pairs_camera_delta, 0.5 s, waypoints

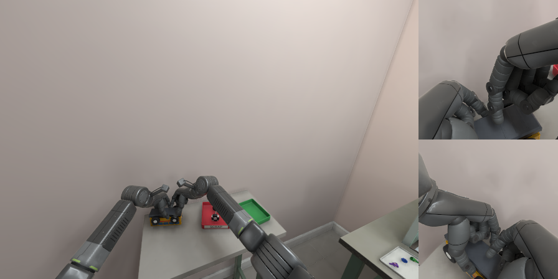R -161 319 634, -46 89 0, -49 -26 83, 29, tips 15 16 124, 15 77 125, 6 44 74, -10 40 66, -21 39 59. L -195 345 667, 36 89 28, 8 28 -96, 25, tips 15 -19 125, 15 -74 125, 6 -45 62, -10 -43 56, -22 -41 51. Base. Camera 1392, 1 -95 -30

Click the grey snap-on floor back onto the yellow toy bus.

R: position x=-26 y=+23 z=+6 rotation rx=+0.7 ry=+0.4 rz=+0.8 grip=-1 thumb thumb_x=+0 thumb_y=+0 thumb_z=+0 index index_x=+0 index_y=+0 index_z=+0 middle middle_x=+0 middle_y=+0 middle_z=+1 ring ring_x=+0 ring_y=+0 ring_z=+0 little little_x=+0 little_y=+0 little_z=+0 | L: position x=+0 y=+3 z=+1 rotation rx=+0.0 ry=-0.1 rz=+0.1 grip=-15 thumb thumb_x=+1 thumb_y=-13 thumb_z=-2 index index_x=+2 index_y=+13 index_z=-2 middle middle_x=+0 middle_y=+0 middle_z=+0 ring ring_x=+0 ring_y=+0 ring_z=+0 little little_x=+1 little_y=+1 little_z=+0 | base forward=+0 left=+0 turn_left=+0.0
